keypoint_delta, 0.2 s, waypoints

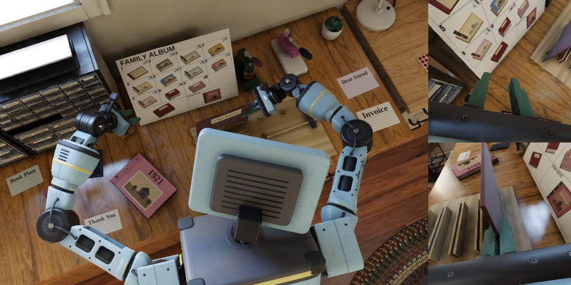R 108 1343 577, -82 47 -32, -36 0 93, 4. L -288 1240 522, 42 79 45, 73 0 -68, 32. Base. Camera 1435, 0 95 32, 100 0 0

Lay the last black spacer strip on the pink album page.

R508472503498500504502500496 L500500500 B500500500
